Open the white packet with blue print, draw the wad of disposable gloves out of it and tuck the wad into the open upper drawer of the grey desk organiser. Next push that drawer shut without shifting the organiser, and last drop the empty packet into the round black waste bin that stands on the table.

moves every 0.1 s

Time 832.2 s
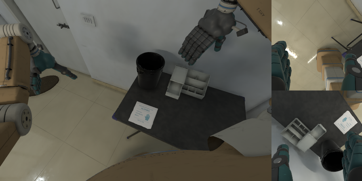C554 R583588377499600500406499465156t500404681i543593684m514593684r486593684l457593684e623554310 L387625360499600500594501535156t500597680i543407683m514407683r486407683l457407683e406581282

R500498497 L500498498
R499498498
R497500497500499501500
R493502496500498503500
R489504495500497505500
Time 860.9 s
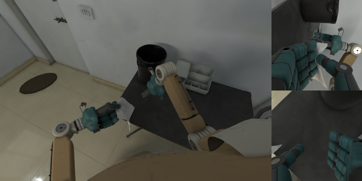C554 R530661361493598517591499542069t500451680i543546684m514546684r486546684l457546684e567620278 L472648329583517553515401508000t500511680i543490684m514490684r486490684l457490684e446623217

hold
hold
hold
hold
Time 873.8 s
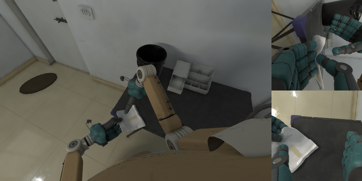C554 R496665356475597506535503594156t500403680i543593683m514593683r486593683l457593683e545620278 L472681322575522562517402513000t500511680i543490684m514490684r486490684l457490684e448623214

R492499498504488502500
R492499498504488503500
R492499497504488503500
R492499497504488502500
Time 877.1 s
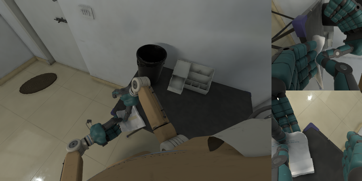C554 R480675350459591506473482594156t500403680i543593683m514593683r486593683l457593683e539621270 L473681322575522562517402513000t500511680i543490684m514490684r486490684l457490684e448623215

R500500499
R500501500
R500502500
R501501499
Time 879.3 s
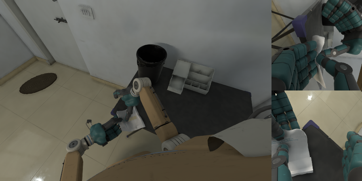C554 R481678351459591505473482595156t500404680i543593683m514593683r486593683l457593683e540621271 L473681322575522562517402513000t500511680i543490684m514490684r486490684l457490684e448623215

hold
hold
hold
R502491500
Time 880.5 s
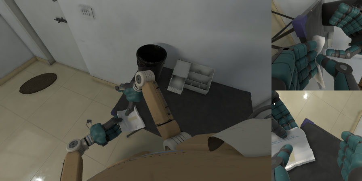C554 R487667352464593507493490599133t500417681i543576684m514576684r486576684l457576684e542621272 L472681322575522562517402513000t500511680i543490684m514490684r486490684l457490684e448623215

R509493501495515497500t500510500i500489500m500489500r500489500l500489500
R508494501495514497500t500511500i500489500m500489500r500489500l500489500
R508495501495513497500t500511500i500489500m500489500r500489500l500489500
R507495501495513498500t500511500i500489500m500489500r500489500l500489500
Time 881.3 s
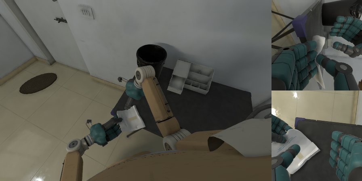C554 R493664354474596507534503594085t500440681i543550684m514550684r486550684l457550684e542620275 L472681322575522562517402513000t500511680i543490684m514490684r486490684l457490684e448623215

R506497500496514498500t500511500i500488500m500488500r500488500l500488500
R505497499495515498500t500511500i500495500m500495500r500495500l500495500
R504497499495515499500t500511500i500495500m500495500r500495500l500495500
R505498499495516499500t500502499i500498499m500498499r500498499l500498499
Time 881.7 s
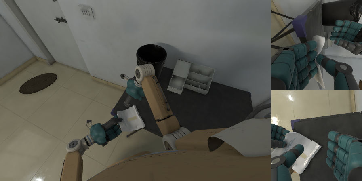C554 R496663354477597505555508583066t500450681i543542684m514542684r486542684l457542684e542620277 L473681322575522562517402513000t500511680i543490684m514490684r486490684l457490684e448623215

R505498499495516498500t500509498i500493499m500493499r500493499l500493499
R504498499495517498500t500504500i500499500m500499500r500499500l500499500
R504499499495517499500t500505500
R504499498495517499500t500507500i500499500m500499500r500499500l500499500
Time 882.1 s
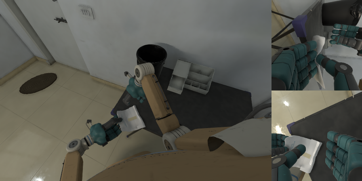C554 R498663354481598503575512565058t500455680i543539684m514539684r486539684l457539684e542620278 L473681322575522562517402513000t500511680i543490684m514490684r486490684l457490684e448623214

R504499498495517499500t500502500i500501500m500501500r500501500l500501500
R503499498495518498500
R503500498495518498500
R502500497495517499500
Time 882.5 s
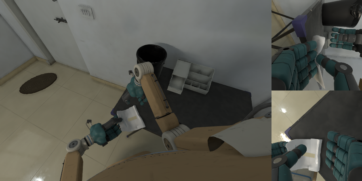C554 R499663353484599501590514542057t500457680i543540683m514540683r486540683l457540683e542619279 L473681322575522562517402513000t500511680i543490684m514490684r486490684l457490684e448623214

R503500497495516499500
R502500497495516499500
R502501498496516498500
R501501497496516498500
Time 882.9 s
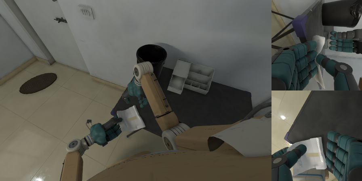C554 R500664352486599498598514517057t500457680i543540683m514540683r486540683l457540683e542619280 L472681322575522562517402513000t500511680i543490684m514490684r486490684l457490684e448623214

R501500497496516498500
R501500497496516498500
R501501497496515498500
R500501496497515499500
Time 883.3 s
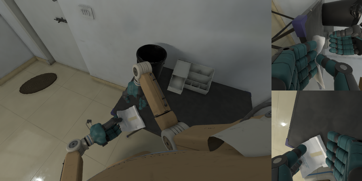C554 R500665351488599495599511493057t500457680i543540683m514540683r486540683l457540683e541619281 L473681322575522562517402513000t500511680i543490684m514490684r486490684l457490684e448623214

R500501496497515498500
R500502496496514498500
R500502497496514498500
R500502497497514498500
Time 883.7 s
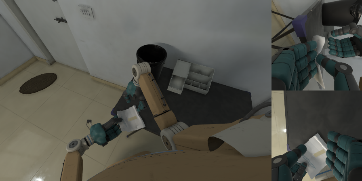C554 R500666350490599492595507470057t500457680i543540683m514540683r486540683l457540683e540618282 L473681322575522562517402513000t500511680i543490684m514490684r486490684l457490684e448623214

R499502496497514498500
R499502495497514497500
R498502495497515497500
R498502496497515497500
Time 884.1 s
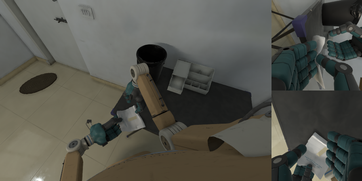C554 R500668348492599490586501450057t500457680i543540683m514540683r486540683l457540683e539618281 L473681322575522562517402513000t500511680i543490684m514490684r486490684l457490684e448623214

R498502496497515497500
R498502496497515497500
R499503495497516497500
R499503495497516497500
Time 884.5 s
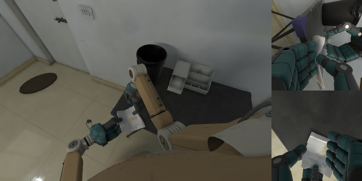C554 R499670347495599487572495431057t500457680i543540683m514540683r486540683l457540683e537618282 L473681322575522562517402513000t500511680i543490684m514490684r486490684l457490684e448623214

R499503495497514498500
R499501497498509499500
R500499499
hold
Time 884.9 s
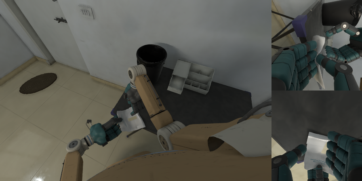C554 R499671346495599485563492423057t500457680i543540683m514540683r486540683l457540683e537618282 L473681322575522562517402513000t500511680i543490684m514490684r486490684l457490684e448623214

hold
R501503497499499499500t500503500i500497500m500497500r500497500l500497500
R501509496498499498500t500505500i500495500m500495500r500495500l500495500
R501511496498499497500
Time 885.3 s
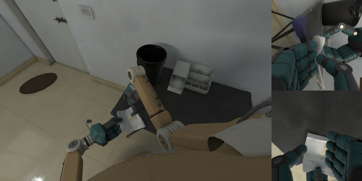C554 R499673345496598483564489424053t500458680i543538683m514538683r486538683l457538683e537617282 L473681322575522562517402513000t500511680i543490684m514490684r486490684l457490684e448623214

R501510496499500497500t500505500i500496500m500496500r500496500l500496500
R500510495499500498500t500503500i500499500m500499500r500499500l500499500
R501510495498500498500t500509498i500496499m500496499r500496499l500496499
R501506497t500502500i500499500m500499500r500499500l500499500
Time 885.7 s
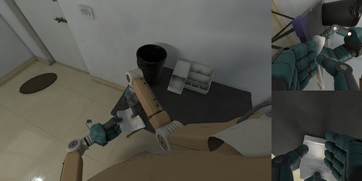C554 R499678344500598480564484425043t500464680i543533683m514533683r486533683l457533683e535617282 L473681322575522562517402513000t500511680i543490684m514490684r486490684l457490684e448623214

Rt500506499i500497500m500497500r500497500l500497500
Rt500498501i500500501m500500501r500500501l500500501
hold
Ri500501500m500501500r500501500l500501500
R500499499
R500501499t500499500
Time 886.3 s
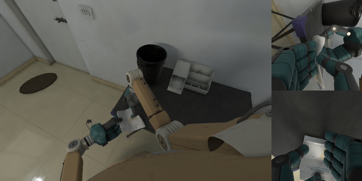C554 R499679344500598480564485424043t500464680i543533684m514533684r486533684l457533684e535617282 L473681322575522562517402513000t500511680i543490684m514490684r486490684l457490684e448623214

R500502499
R500502499
R501501500
R501501500
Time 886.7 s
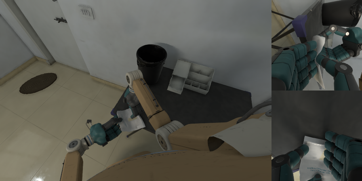C554 R499680344500598480564485424044t500464680i543533683m514533683r486533683l457533683e535617282 L473681322575522562517402513000t500511680i543490684m514490684r486490684l457490684e448623214

R500502499
R500498499
hold
R501499499
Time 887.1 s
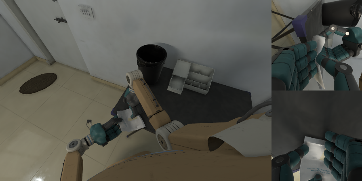C554 R499680344500598480564485424043t500464680i543533683m514533683r486533683l457533683e535617282 L473681322575522562517402513000t500511680i543490684m514490684r486490684l457490684e448623215

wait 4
R500499499
R500500499
R500501499500499500500t500506500i500494500m500494500r500494500l500494500
Rt500503500i500498500m500498500r500498500l500498500
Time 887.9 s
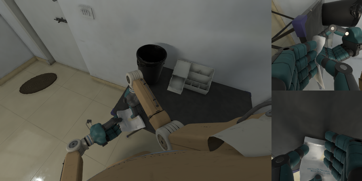C554 R499680344500598481564485425042t500465680i543532683m514532683r486532683l457532683e535617283 L473681322575522562517402513000t500511680i543490684m514490684r486490684l457490684e448623215

R501501497t500507498i500497499m500497499r500497499l500497499
R502500496500500499500t500501500i500498500m500498500r500498500l500498500
R503500495t500504500i500496500m500496500r500496500l500496500
R503500495
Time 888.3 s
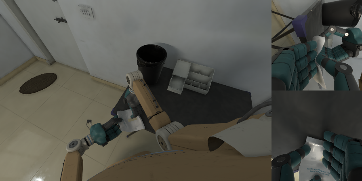C554 R500681343501598481564485425034t500469679i543528683m514528683r486528683l457528683e535617281 L473681322575522562517402513000t500511680i543490684m514490684r486490684l457490684e448623215

R503500495t500503501i500496500m500496500r500496500l500496500
R503500496t500503501i500496500m500496500r500496500l500496500
R503500496t500500501i500499500m500499500r500499500l500499500
R503501496t500510497i500496499m500496499r500496499l500496499
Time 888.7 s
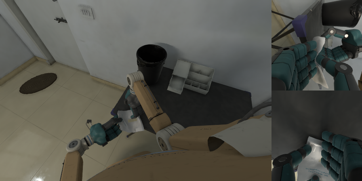C554 R501681342501598481564485425027t500472680i543524683m514524683r486524683l457524683e536618280 L473681322575522562517402513000t500511680i543490684m514490684r486490684l457490684e448623215

R503501496t500502500i500499500m500499500r500499500l500499500
Rt500506499i500498500m500498500r500498500l500498500
Rt500510497i500495499m500495499r500495499l500495499
Rt500500501i500500501m500500501r500500501l500500501
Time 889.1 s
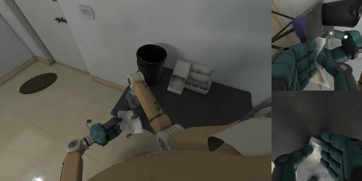C554 R501681341501598481564485425020t500476679i543523683m514523683r486523683l457523683e536618279 L473681322575522562517402513000t500511680i543490684m514490684r486490684l457490684e448623215

Rt500496502
Rt500492503m500503501
R500499499t500492503
Rt500493502i500501500r500501500l500501500
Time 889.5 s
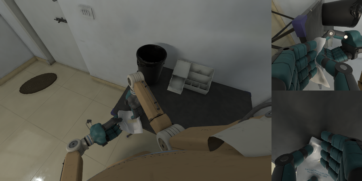C554 R501681341501598481564485425021t500476680i543523684m514523684r486523684l457523684e536618279 L472681322575522562517402513000t500511680i543490684m514490684r486490684l457490684e448623215

Rt500493502
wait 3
Rt500495502
R500500500t500490501i500505500m500505500r500505500l500505500
R499500501499500499500t500483501i500510500m500510500r500510500l500510500
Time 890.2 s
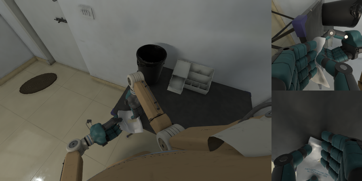C554 R501681342501598481564485425026t500472681i543524684m514524684r486524684l457524684e536618280 L472681322575522562517402513000t500511680i543490684m514490684r486490684l457490684e448623215

R498499502498500499500t500479500i500512500m500512500r500512500l500512500
R497499503t500479500
R497500503499500499500t500483500
R497500503499500499500t500487500
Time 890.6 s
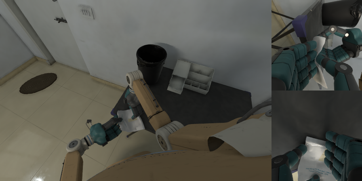C554 R500680343502598479564483425052t500457680i543535684m514535684r486535684l457535684e535617282 L472681322575522562517402513000t500511680i543490684m514490684r486490684l457490684e448623215

R496500502
R495500503499500500500t500493500
R495499502t500496500
R495499502t500498501
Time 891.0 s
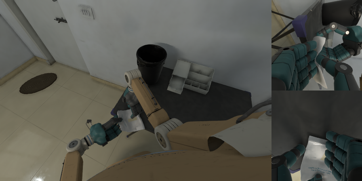C554 R498680344502598479564482425058t500452680i543536684m514536684r486536684l457536684e534616285 L472681322575522562517402513000t500511680i543490684m514490684r486490684l457490684e448623215

R495500501499500500500t500500501
R494500501t500502501
R495499501t500503501
R495499501t500503501
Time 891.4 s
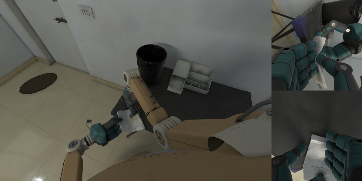C554 R496680346502598478564482425055t500455680i543536684m514536684r486536684l457536684e533615286 L472681322575522562517402513000t500511680i543490684m514490684r486490684l457490684e448623215

R496499500t500503501
R497499499t500503500
hold
Rt500502500
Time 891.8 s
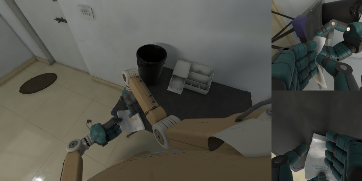C554 R495680346502597478564482425051t500459681i543536684m514536684r486536684l457536684e532615287 L473681322575522562517402513000t500511680i543490684m514490684r486490684l457490684e448623214

R500499499t500502500
R500497499t500497500i500505500m500505500r500505500l500505500
R500492499t500490500i500510500m500510500r500510500l500510500
R500489500
R499490501501499500500t500493500
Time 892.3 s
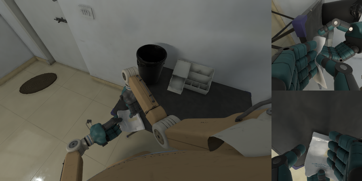C554 R495678346502597478564481425064t500454681i543543684m514543684r486543684l457543684e532615287 L473681322575522562517402513000t500511680i543490684m514490684r486490684l457490684e448623214

R497493502502499500500 L499498500500498500500
R494495503502500501500 L498498500500496500500
R494497503503500502500 L497499500500495500500
R494498503503500502500 L497499501500494500500
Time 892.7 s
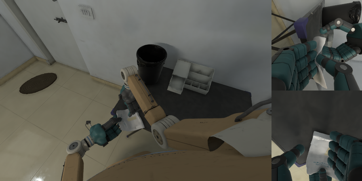C554 R493676347501598481565485425069t500451681i543546684m514546684r486546684l457546684e531615287 L471681322571522567516402514000t500511680i543490684m514490684r486490684l457490684e449623213

R494499503503500501500 L497498501500494500500
R494498504503500501500 L497498501500494500500
R496498502503500502500 L496499501500494500500
R498498501 L497499501500493500500
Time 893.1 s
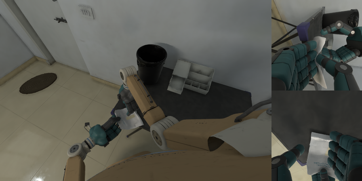C554 R491676349499599485565490425069t500451681i543546684m514546684r486546684l457546684e530614286 L470681323565522573515402516000t500511680i543490684m514490684r486490684l457490684e452623210

L497498501501493500500
L497498501501494500500
L498499501500495500500
hold
